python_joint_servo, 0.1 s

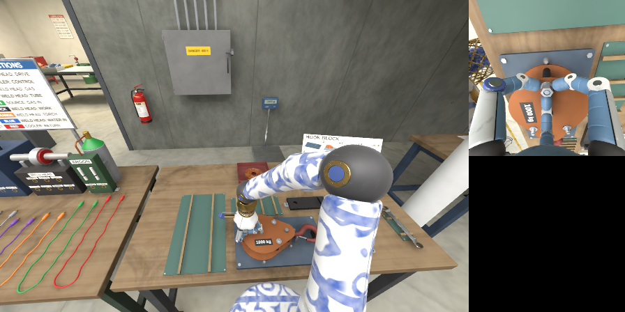R joints 23 27 46 127 -32 38 77, 401 106 68, 0 0 -100, 86 -51 0, 21, tips 0 -19 131, 16 9 131, -16 9 132. Torso joints 577. Base. Camera 27 150 744, 80 0 -60, -1 -100 0
arm.servo_j([0.400, 0.470, 0.810, 2.213, -0.557, 0.668, 1.344])
arm.gripper.move(0.021)
arm.move_thumb(0.000, -0.019, 0.131)
arm.move_index(0.016, 0.009, 0.131)
arm.move_middle(-0.016, 0.009, 0.132)
torso.move(0.577)
base.move(0.000, 0.000, 0.000)

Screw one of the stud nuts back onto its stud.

arm.servo_j([0.503, 0.528, 0.941, 2.212, -0.668, 0.714, 0.917])
arm.gripper.move(0.023)
arm.move_middle(-0.018, 0.010, 0.132)
